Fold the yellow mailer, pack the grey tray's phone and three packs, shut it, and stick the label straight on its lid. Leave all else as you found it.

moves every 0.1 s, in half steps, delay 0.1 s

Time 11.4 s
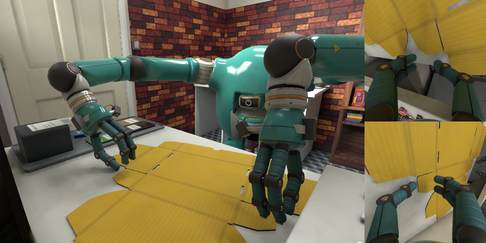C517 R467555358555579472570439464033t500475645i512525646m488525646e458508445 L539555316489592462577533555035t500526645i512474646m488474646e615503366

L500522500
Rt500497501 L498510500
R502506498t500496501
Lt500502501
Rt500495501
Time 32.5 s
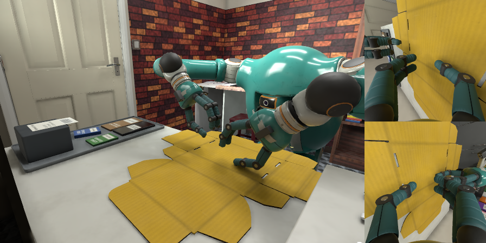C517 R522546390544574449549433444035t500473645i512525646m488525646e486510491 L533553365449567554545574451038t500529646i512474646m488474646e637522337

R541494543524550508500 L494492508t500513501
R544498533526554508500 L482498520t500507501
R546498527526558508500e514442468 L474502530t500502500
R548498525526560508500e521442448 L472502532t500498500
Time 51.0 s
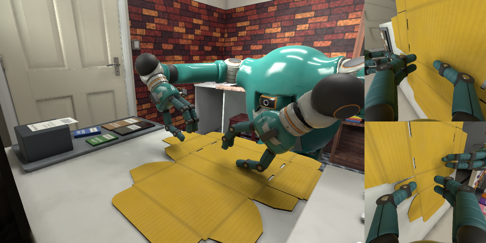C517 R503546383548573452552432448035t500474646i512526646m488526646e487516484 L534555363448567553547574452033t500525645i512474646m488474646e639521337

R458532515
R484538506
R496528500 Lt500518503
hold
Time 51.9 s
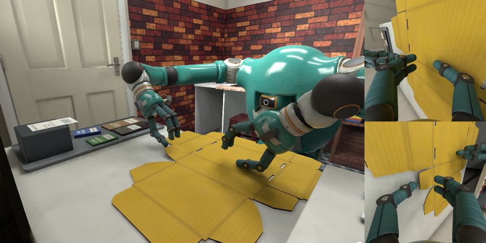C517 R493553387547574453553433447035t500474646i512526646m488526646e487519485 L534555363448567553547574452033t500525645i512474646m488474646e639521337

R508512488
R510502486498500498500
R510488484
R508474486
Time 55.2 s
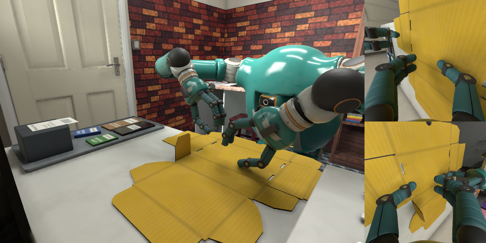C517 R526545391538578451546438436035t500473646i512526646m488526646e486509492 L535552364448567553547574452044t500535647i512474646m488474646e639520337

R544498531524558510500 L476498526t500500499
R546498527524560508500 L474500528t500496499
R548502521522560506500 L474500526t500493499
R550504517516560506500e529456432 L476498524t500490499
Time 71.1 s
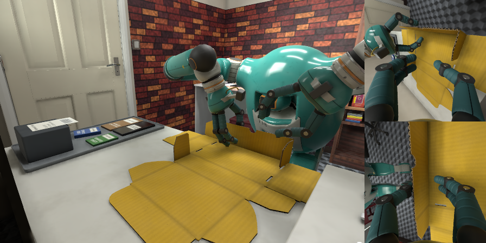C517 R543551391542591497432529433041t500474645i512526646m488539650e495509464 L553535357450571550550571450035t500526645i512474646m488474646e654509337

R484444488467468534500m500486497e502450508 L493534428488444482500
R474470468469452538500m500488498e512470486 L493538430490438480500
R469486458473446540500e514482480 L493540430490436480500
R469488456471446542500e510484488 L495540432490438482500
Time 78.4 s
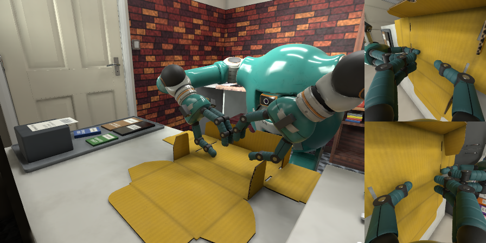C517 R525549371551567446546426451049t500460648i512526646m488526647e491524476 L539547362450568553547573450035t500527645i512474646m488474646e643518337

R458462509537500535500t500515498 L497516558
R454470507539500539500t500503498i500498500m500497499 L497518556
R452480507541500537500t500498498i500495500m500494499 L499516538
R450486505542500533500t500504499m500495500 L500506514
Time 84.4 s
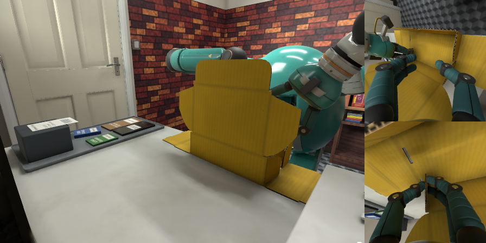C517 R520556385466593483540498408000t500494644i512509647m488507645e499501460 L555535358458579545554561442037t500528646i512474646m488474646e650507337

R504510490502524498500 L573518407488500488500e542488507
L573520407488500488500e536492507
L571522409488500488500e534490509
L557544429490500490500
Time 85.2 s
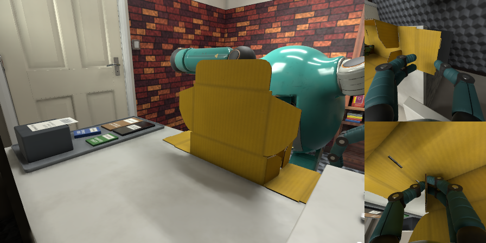C517 R521556383463592489523498403000t500494644i512509647m488507645e503502453 L577549330468588535560547436035t500527646i512474646m488474646e664505339

hold
L502522500502500502500
R502508500 L504544498
L504554498504500504500
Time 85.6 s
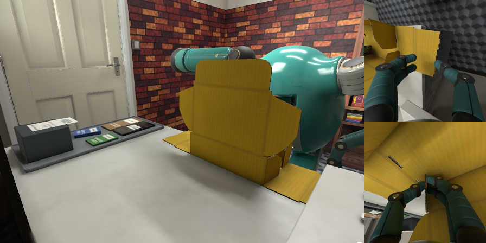C517 R521556383464592489523498403000t500494644i512508647m488507645e503502453 L577553330468588535560548436035t500527646i512474646m488474646e664506339

R502506500 L502550500
L494532508502500502500
L484510518
L478500524
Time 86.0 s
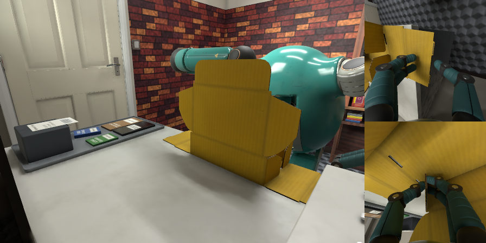C517 R521555383464593489523498403000t500494644i512508647m488507645e503502453 L577561331466587537559550437035t500527646i512474646m488474646e665509339

Ri500475486 L478494522
L486476516
L492456510
L486442514
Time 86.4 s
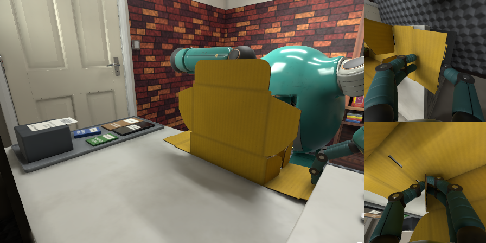C517 R521555383464593489523498403000t500494644i512508647m488507645e504501453 L573557335466587536559550437036t500527646i512474646m488474646e663509339

L478436522t500499500e482478500
L470432530
L463430537
L457436543
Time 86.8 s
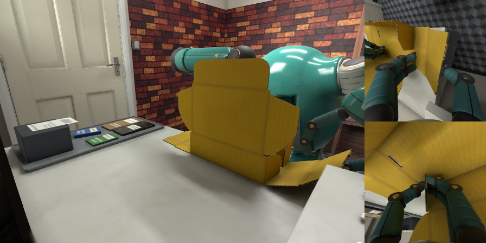C517 R521555383464592489522498403000t500494644i512508647m488507645e504501453 L568543340466587536559550437036t500528646i512474646m488474646e660505339

L451440551t500498499
L445454557
L441468561504500504500t500497499
L441486563508500508500e460500499
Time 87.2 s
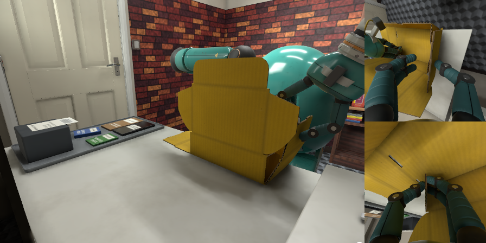C517 R521555383464593489522498403000t500494644i512508647m488507645e503501453 L558532352466587537559550437036t500527645i512474646m488474646e650503338

L449494555512500512500
L488472514518500516500t500498500
Rt500520489i500475485 L529450466522500518500
L559460435516500514500
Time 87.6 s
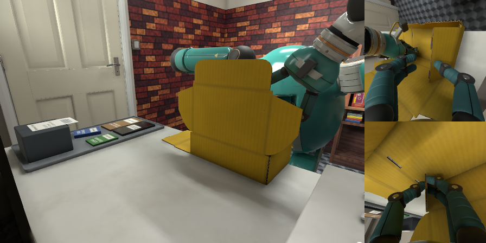C517 R521555383464593489523498403000t500494644i512508647m488507645e504501453 L551526358458579545554562442035t500526645i512474646m488474646e645504337

L569488425510500510500
L573504421508500506500
L573510419506500504500t500501500e554494511
L571524423506502504500
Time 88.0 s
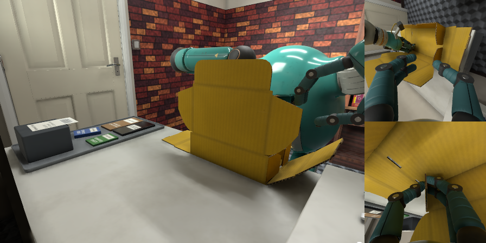C517 R521555383464593489523498403000t500494644i512508647m488507645e503501453 L566523342453572551549570448033t500525645i512474646m488474646e658505338

L567540429506502504500
L557564439504500504500t500501500
L545582451504500504500
L526596470
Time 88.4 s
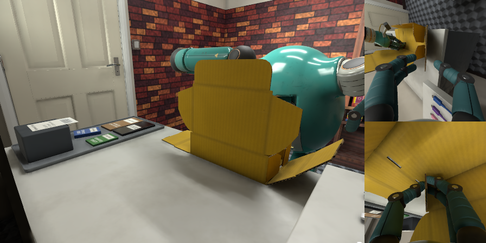C517 R521555383464593489523498403000t500494645i512508647m488507645e503501453 L579534328450568554546573450035t500526645i512474646m488474646e667506340

L512596486502500500500
Ri500474484 L504564496e504514498
Le502500498
L500502500
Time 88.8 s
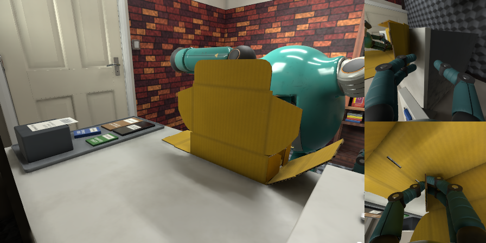C517 R521555383464593489523498403000t500494645i512508647m488507645e503501453 L582549325450567555546574451035t500527645i512474646m488474646e669511340

hold
hold
L478490530498498500500
L455480561496496498500
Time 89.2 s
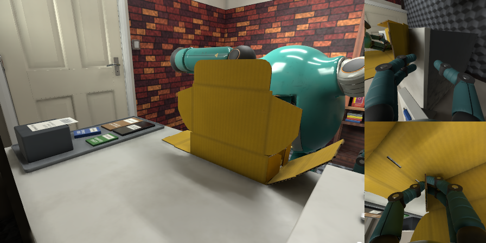C517 R521555383464593489522498403000t500494645i512508647m488507645e504501453 L580549327449567554546574451035t500527645i512474646m488474646e670510341

L447476575496496496500
L447476571496496496500
L445474565e478492496
L445470557498498498500
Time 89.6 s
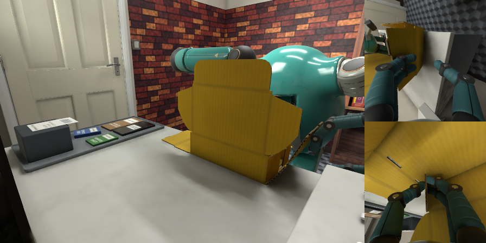C517 R521555383464593489522498403000t500494645i512508647m488507645e504501453 L570544341450570551549571450035t500527645i512474646m488474646e669509340

L443478555494500496500
L445492553490500492500
L455504543482500482500
L467512534472500472500t500497500i500502501m500502501
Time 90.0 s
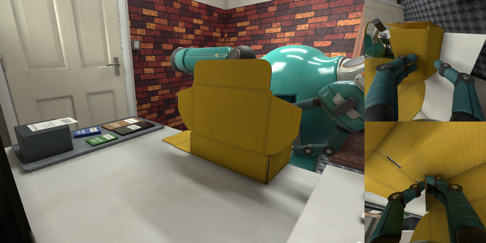C517 R521555383464593489522498403000t500494645i512508647m488507645e504501453 L559541353454576547553565446033t500527645i512476646m488476646e660508338

L476518524467500465500t500494499i500502500m500502500
L482522516465500463500t500486496i500509498m500508498e424478497
L490524510463500463500t500481493i500514496m500513496
L492526506463500463500t500489496i500508498m500508498
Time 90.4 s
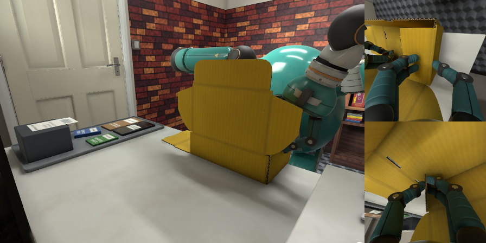C517 R521555383463592489522498403000t500494645i512508647m488507645e504501453 L555544356475593526566536434023t500521644i512480645m488481645e645505337

L492534506465500465500t500498500i500500501m500499501
Ri500473484m500485494 L492546506468500468500t500501501i500497501m500496502
L494558504480500478500t500501501i500495502m500494502
L500568498492500486500t500496500i500495504m500496503
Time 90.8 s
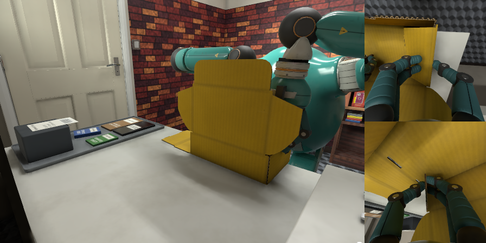C517 R521555383463592489522498403000t500494645i512508647m488508645e504501453 L555548357496600502570504429022t500524645i512484643m488483644e630502339

L502538496i500502500m500500501
L504514498498500498500t500494499i500506499m500503500
L504504498t500494499i500509498m500504499
L504504496t500493498i500509497m500505498
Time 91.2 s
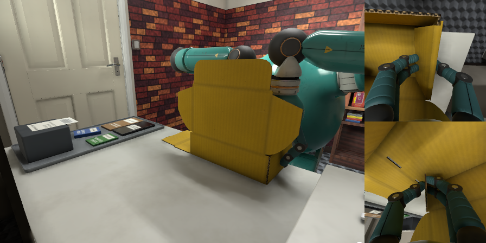C517 R521555383464593489522498403000t500494645i512508647m488507645e503501453 L555554357500600499571500429024t500522645i512480646m488481646e627505339

L506502494t500492498i500509497m500505499
L506502494t500491498i500509497m500505499
L506502494t500492498i500509497m500505499
Lt500492498i500510497m500506499
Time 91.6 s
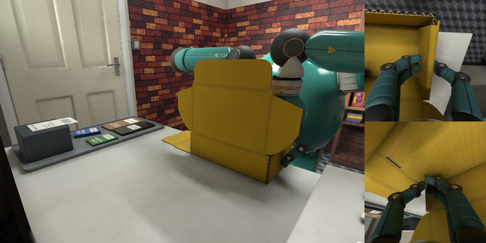C517 R521555383464593489522498403000t500494645i512508647m488507645e504501453 L556555356500600500571500429016t500517644i512484645m488484645e628505339

L504502494t500492497i500512496m500508498
L504504494t500491497
Lt500490496i500513495m500509497
Lt500489496i500514495m500510497
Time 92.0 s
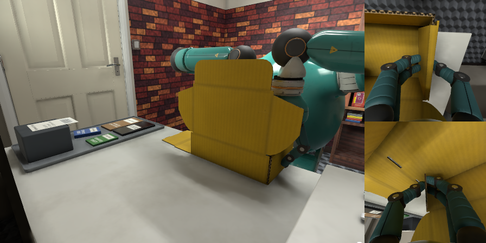C517 R521555383464593489523498403000t500494645i512508647m488508646e504501453 L556555356500600500571500429015t500517644i512485645m488484646e628505339

Rt500519490i500473483 Lt500488496i500515494
hold
Lt500487495i500515494m500510497
hold
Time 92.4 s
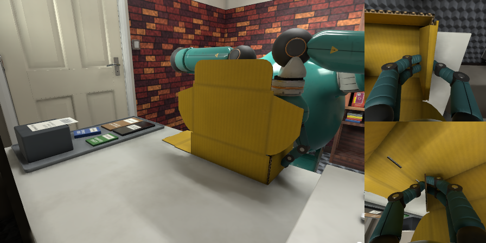C517 R521555383464593489523498403000t500494645i512508647m488507646e504501453 L556555355500600500571500429013t500516644i512486645m488486645e629505339

L502504498t500485494i500517493m500511496
hold
Lt500484493i500517492m500511496
Lt500484493i500516492m500509497
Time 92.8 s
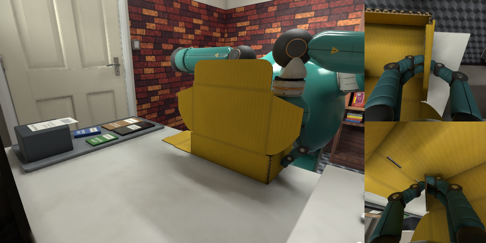C517 R521555383464593489523498403000t500494645i512508647m488507646e504501453 L557555355500600499571499429004t500512643i512491643m488491644e629505339

hold
R500510500 L498502500500502500500t500483493i500517492m500509497
R502510502502504498500 L498502500500504500500t500482492i500517491m500510496
R504510506502506498500 L498502498502506500500t500481491i500518490m500511496
R506510506502506498500 L498502498502506500500
R504508506 L498502500500506500500t500490496i500510496m500505498
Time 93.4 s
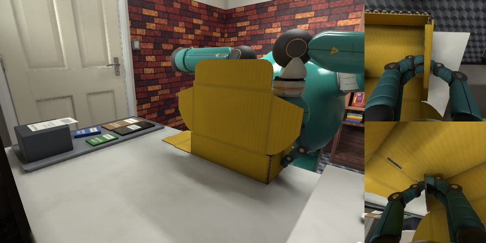C517 R521555383463592490520498402000t500494645i512507647m488508646e504501453 L557555355500600500569500428003t500512644i512492643m488492644e629505339

Lt500501500i500501500m500500499
L496500502t500501500i500499500m500498500
R502508500 Lt500502500i500497500m500497500
L498478502t500502500i500497500m500497501
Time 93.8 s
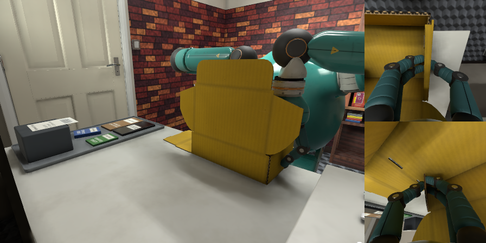C517 R522555384463592490519497402000t500493645i512507646m488508646e504501453 L556555355500600500567500426007t500515644i512491644m488491644e628505339

L500438500m500497500
Re500504498 L506422492504500504500t500500499e512464502
L516436480514500512500e540476497
L518468478516500514500t500501500i500498501m500497501e552494493
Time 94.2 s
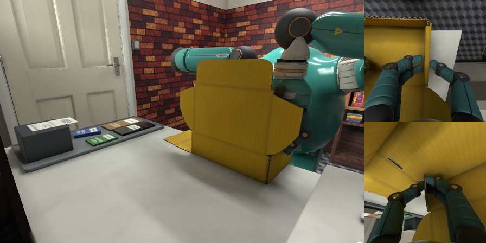C517 R522555384463592491519497402000t500493645i512507646m488508646e504501453 L557544355499600501567501426012t500517644i512488644m488487645e629500340

L514498484512500510500t500502501i500496501m500496501
L506514492506500504500t500503502i500495502m500495502
L502522496t500502501i500496502
L500518498502500500500i500497502
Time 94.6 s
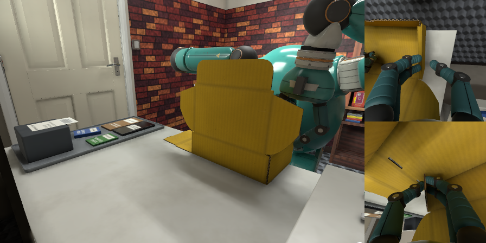C517 R522555384463592491519498402000t500493645i512507646m488508646e504501453 L559542352491599510566513426017t500518645i512485645m488484646e637500338

Lt500501500i500498501
Lm500499500
L500506500i500497501
hold
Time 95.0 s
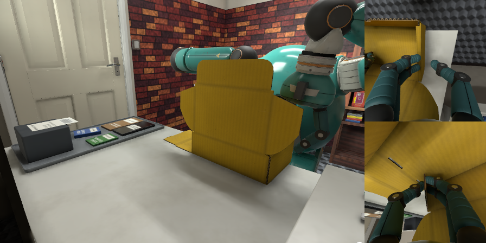C517 R522555384463592491519498402000t500493645i512507646m488508646e504501453 L559543352491599511566514427020t500520645i512483646m488482647e637501338

Li500496501
hold
L500508500i500496502
L500512500i500496502
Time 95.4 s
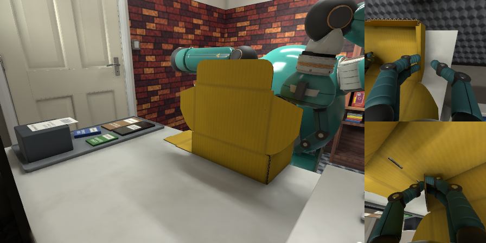C517 R522555384463592491519498402000t500493645i512507646m488508646e504501453 L559543352491599511566514427021t500520645i512483645m488481647e637501338

L500514500i500495502
hold
Li500494503
hold
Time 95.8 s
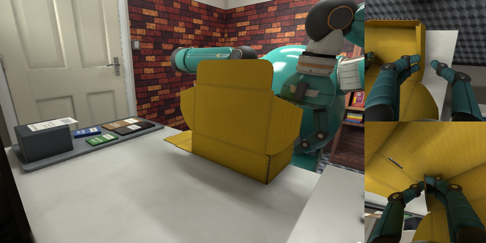C517 R522555384463592491519497402000t500493645i512507646m488508646e504501453 L559543352490599511566515427021t500520645i512483645m488481647e638501338

hold
Rm500484493 Li500494504
hold
Rt500510496i500486493m500492497 L500506500i500493504
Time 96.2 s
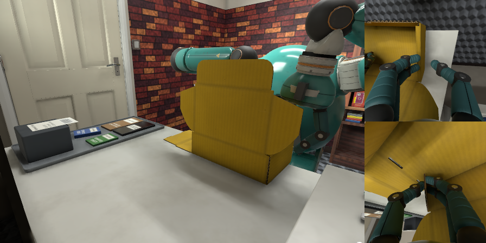C517 R522555384463592491519498402000t500493645i512507646m488508646e504501453 L559543352490599511566515427021t500520645i512482645m488481647e638501338

R500506498t500501500i500499500m500499500 L500494500
R500504500t500499500i500501500m500501500 L498484500
R500502500500500500500t500498500i500503500m500503500 L498474500i500497501
R500474506500488500500t500497499i500504499m500504500 L484476518496500498500t500495500i500510498m500505500
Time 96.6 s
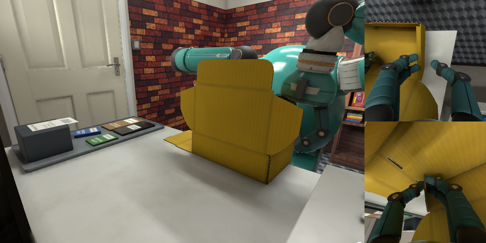C517 R522555384463593491519498402000t500491646i512508647m488509646e504501453 L559542351491599511566514427024t500520645i512477649m488481647e637501338

R500426518500464500500t500492499i500508499m500508500 L455490551490500492500i500512498
R500408530496454492500t500483500i500516500m500516501e467454562 L435506573486500488500t500495500i500511498m500505500e402488523
R499428538490458480500t500486500m500512500e457474579 L431520575484500488500t500495500i500508499m500505500e400490528
R501458540486466468500m500508500e451502589 L449538553488498492500t500495500i500507499m500505500
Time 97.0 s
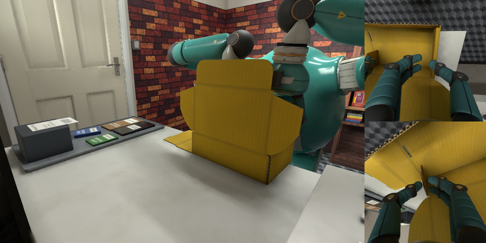C517 R522543388468593482539496408017t500483645i512516646m488517646e500495460 L551539360496600505567506426012t500515645i512487647m488485647e624499341

R501474540483470460500t500497500 L476560526t500495500i500506500m500505500
R503482540483472456500 L494570508500500498500t500495500i500505500m500505500
R505484542483474456500 L500566502t500495500m500505500
R505486542483474456500 L500552500t500498500i500501500m500503500
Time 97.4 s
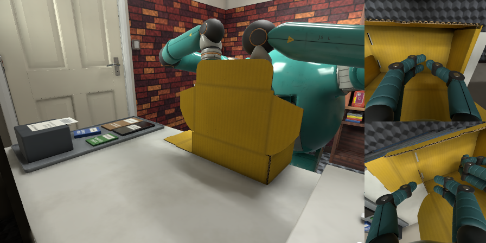C517 R523536396500594466555472422034t500474645i512525647m488525646e490498480 L545551368501600500567499426000t500509645i512494647m488491647e614502344

R507490540483474456500 L500538500t500494498i500506498m500505498
R523498546479478458500 L500524500t500486493i500512494m500511495
R547512563471486462500 Lt500479487i500518490m500517491
R547540561472494470500 L502508498500500500500t500479486i500518490m500516491
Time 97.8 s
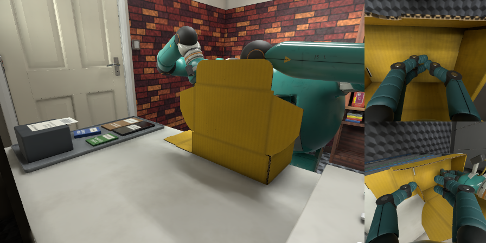C517 R527533405536583456555444438034t500474645i512526647m488525646e485508499 L545559368500600500567500426000t500505644i512497646m488496645e614507343

R527576540482498480500e507538582 Lt500481488
R500576512490498490500e505532544 L502506498i500516492
R474544490
R462514473 Lm500514493
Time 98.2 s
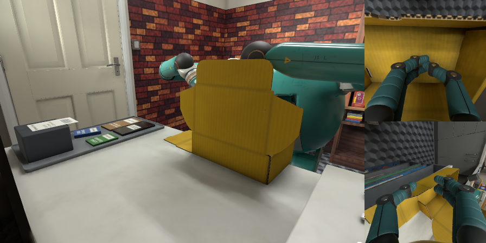C517 R533545414549568446546427450035t500474645i512526647m488525646e486516517 L544559368500600500567500426000t500502643i512499644m488498644e614507343

R465500463
R475500456
R483500450
R495498448
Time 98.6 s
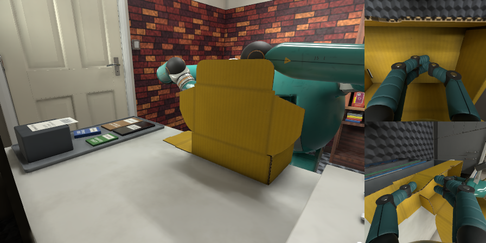C517 R526547407550568446546427450035t500474645i512526647m488525646e485520511 L544559368500600500567500426000t500502643i512500644m488499644e614507343

R509498448
R521500452
R531500458
R539500467e503496464
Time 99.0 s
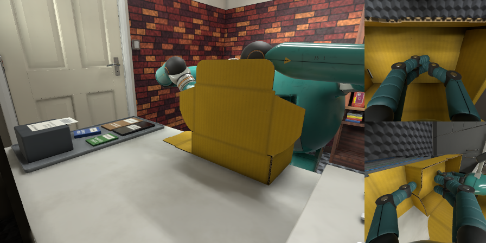C517 R528546396549568446546427450035t500473646i512526647m488525646e485522500 L544559368500600500567500426000t500502643i512500644m488499644e614507343

R544500477
R548502489
R552502499
R528482502
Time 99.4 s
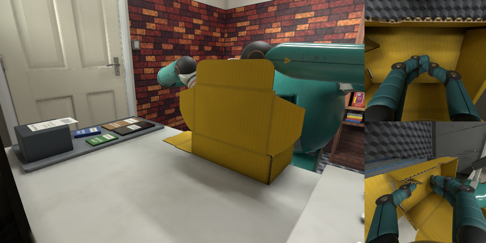C517 R537546391549568446546427450035t500473646i512526647m488525646e486521493 L544559368500600500567500426000t500502643i512500644m488499644e614507343

R486444500
R456430513506500504500
R449448545514500510500
R451474571520500516500e495450546
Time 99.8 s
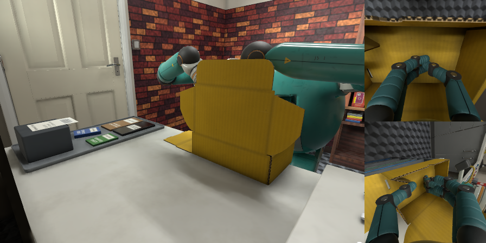C517 R536537392548570447547428449035t500473645i512526647m488525646e485517492 L545559368500600500567500426000t500502643i512500644m488499644e614507343

R453494585522500520500
R447508587520500518500
R439520583516500514500
R435528577514500510500
